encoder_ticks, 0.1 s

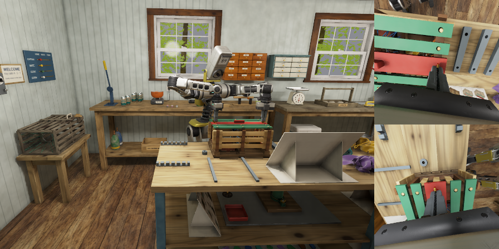R joints 117 44 -111 108 -72 83 162, 419 -179 1048, 0 0 -100, -98 22 0, 3. L joints 100 24 -93 71 -82 94 -161, 535 130 1048, 0 0 -100, 46 89 0, 3. Torso joints 434. Base. Camera 1565 -887 1403, -88 38 -28, 40 92 1
3383,2548,784,3273,1231,2990,3887,3,3184,2325,990,2857,1119,3117,219,3,434,0,0,2048

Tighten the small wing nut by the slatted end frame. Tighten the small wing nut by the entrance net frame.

3383,2548,784,3274,1231,2990,3887,43,3185,2324,989,2859,1115,3113,221,43,434,0,0,2048
